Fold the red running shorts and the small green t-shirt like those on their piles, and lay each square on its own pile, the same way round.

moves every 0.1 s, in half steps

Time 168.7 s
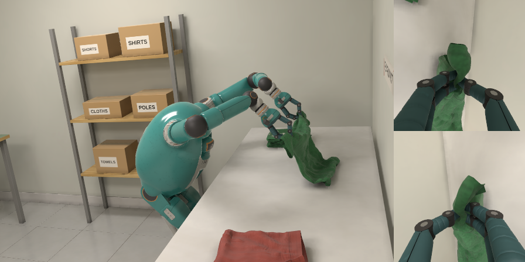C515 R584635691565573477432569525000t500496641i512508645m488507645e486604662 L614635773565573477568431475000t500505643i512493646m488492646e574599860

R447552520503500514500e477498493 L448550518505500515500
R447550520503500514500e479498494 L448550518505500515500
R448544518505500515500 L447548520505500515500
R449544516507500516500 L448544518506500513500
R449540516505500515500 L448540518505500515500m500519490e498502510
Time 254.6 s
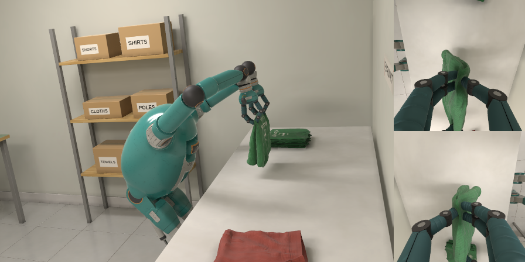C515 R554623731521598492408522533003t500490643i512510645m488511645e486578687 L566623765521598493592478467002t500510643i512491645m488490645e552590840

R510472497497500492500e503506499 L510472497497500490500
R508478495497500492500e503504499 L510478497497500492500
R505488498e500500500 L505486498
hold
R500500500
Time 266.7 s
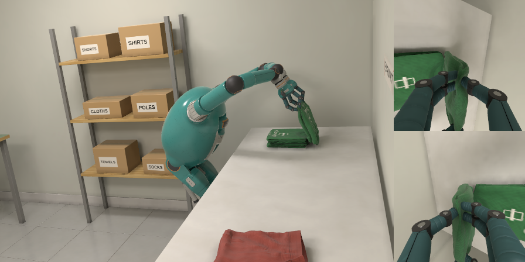C515 R626638826551584482421554528003t500490643i512510644m488511645e538589789 L638637859551584482579446472002t500510643i512491645m488491645e603598944

hold
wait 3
R490502503 L492500503
R483502506499500497500e490490498 L483500506
R477502508 L477500508499500497500
R476504508 L475502510
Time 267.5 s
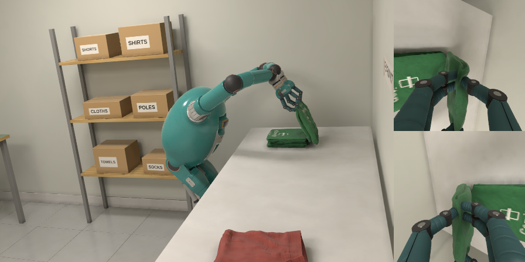C515 R622639827552583482421555528003t500490643i512510644m488511645e536587788 L634637861552584481579445472002t500510643i512491645m488491645e603598945

R474504507 L475506510
R473506509 L473506509
R470508510 L470508510
R470510512 L468508511
R468510511499500497500 L468510511501500498500
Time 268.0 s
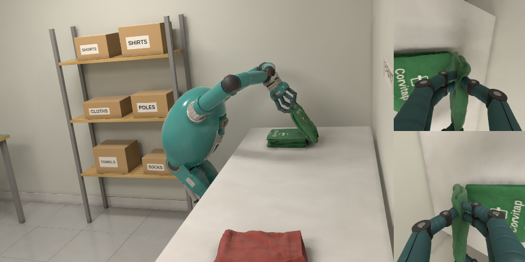C515 R614641830552583482421555528003t500490643i512510644m488511645e534587786 L627639863552583481578445472002t500510643i512491645m488491645e603598948

R468512511 L468512511
R468516511 L467516513498500499500
R468518511 L467520513
R468522511 L467522513
R466526510500502500500e493496497 L468526511500500500500e499498504
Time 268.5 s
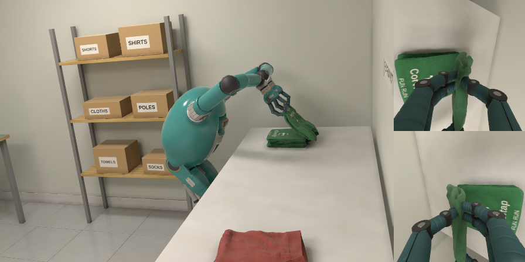C515 R606645833553583481422556528003t500490643i512510644m488511645e531587784 L618644867553583481578444472002t500510643i512491645m488491645e603598951

R466530510499500497500 L468530511501500498500
R468530511499500497500 L468530511
R470532510 L468530511
R472532511 L470532510
R472532511 L472534511
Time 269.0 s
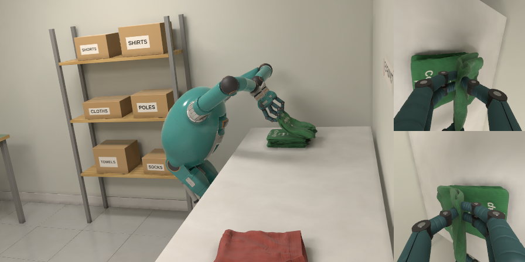C515 R597654836554582481423557528003t500490643i512510644m488511645e531588783 L610653870554582481577443472002t500510643i512491645m488491645e603600951

R473534509 L472532511
R476534508 L475532510
R477534508 L477534508
R479532509e509504504 L477534508
R480532507e510504506 L480532507
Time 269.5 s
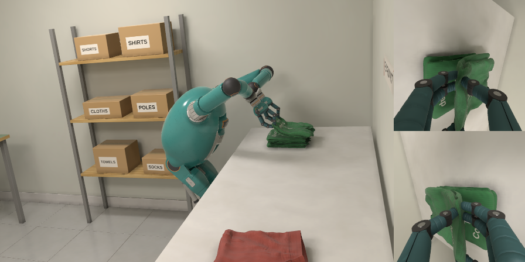C515 R591663838554582481423557528003t500490643i512510644m488511645e534590784 L603662872554582481577443472002t500510643i512491645m488491645e605603950

R481530505 L481530505
R483530504 L483530506
R485530505 L485528505
R487528506 L487528506
R490524505 L488526504e503508493
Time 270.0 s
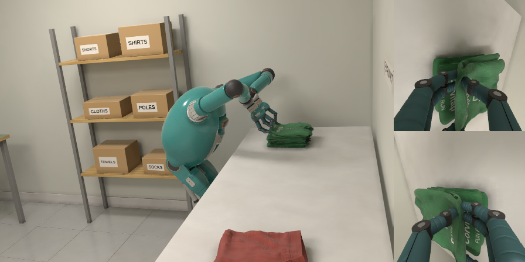C515 R587671840553582481423557528003t500490643i512510644m488511645e537593784 L599670874554582481577443472002t500510643i512491645m488491645e606607947

R490524503 L490522505
R490522503 L490520503
R492518503 L492518503
R497510501
L499504502
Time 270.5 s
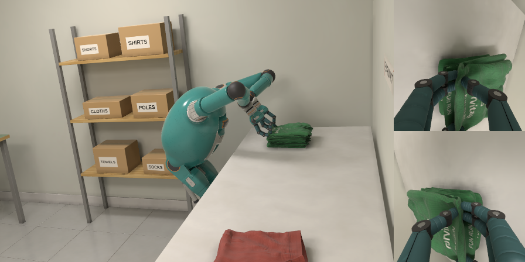C515 R585675840553582481423557528003t500490643i512510644m488511645e540596785 L597674874554582481577443472002t500510643i512491645m488491645e606609946

R500500500501500498500
hold
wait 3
R496504500499500502500 L497504501499500502500
R493506502500500504500e500494504 L493506502
R492508503 L492508503500500504500
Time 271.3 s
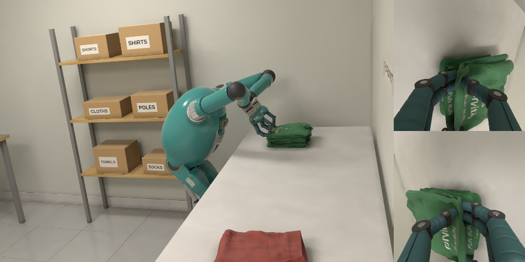C515 R584676841553583481422556528003t500490643i512510644m488511645e540596785 L597674874553582481578443472002t500510643i512491645m488491645e607610946

R490510503502500505500 L490510503502500505500
R490512503 L490512503502500505500
R493510502502500505500 L490512503502500505500t500478488
R495510502
hold
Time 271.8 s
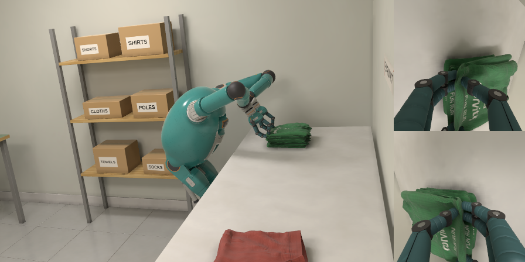C515 R583677841551584482421554529003t500491643i512510645m488511645e540596785 L595676875551584482579446472003t500510643i512491645m488490645e607610945

hold
hold
R498502499t500520489m500483492 L499504502500502504500t500481490i500516492m500516493
R501498498500500504500t500519490i500485493 L499500502t500482491i500515493m500515494
R501496498t500514494i500489496m500488495 L500498500503500503500t500487494i500511495m500510496
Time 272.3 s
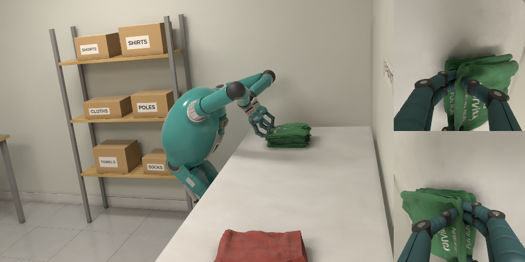C515 R583676841549585482420552529003t500491643i512510645m488511646e539596785 L595675875550585482580447471003t500510643i512491646m488491646e607610946

R500494500t500502500i500499500m500497499 L500496500503500503500t500498499i500501499m500501499
R500494500501500503500t500493502i500505501m500504501 L500496500t500506502i500494501m500494501
R500496500500500504500t500491502i500507501m500507501 L500496500500500504500t500508502i500492501m500492501
R500496500500500504500t500490502i500507501m500507501 L500494500t500509502i500492501m500492501
R500496500501500503500t500491501 L500494500501500503500t500508501i500493500m500492500
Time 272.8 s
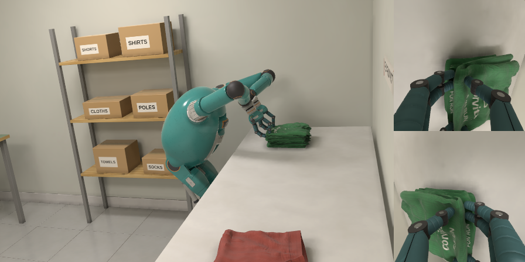C515 R582675841547587483418550529019t500481645i512517647m488518647e538595785 L595674875547587483581450471019t500519645i512483647m488483647e607609947

R497496501501500503500t500496500i500503500m500503500 L497496501501500503500i500496500m500493500
R496496500501500503500t500497500i500504500m500504500 L496496500501500503500i500496500m500495500
R495496502501500503500 L496496500501500503500i500498500m500498500
R495496502502500505500t500498500i500503500 L496496500500500504500t500501500i500498500
R495496502502500505500 L493496502502500505500
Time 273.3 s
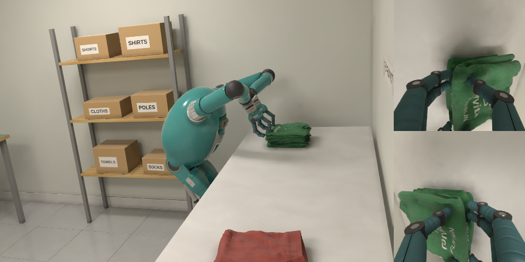C515 R581674842544588484417547530028t500477646i512522647m488522647e537594784 L593673875544588484583453470028t500523646i512478647m488477647e606609947

R492494503502500505500 L492496503502500507500
R487494506503500508500 L488496504503500508500
R484494507503500510500i500501500m500501500 L485496505503500508500t500501500i500499500
R483496506503500510500 L483494506503500510500e497488503
R483496506503500510500t500499500i500501500 L482494508503500510500t500501500i500499500m500499500
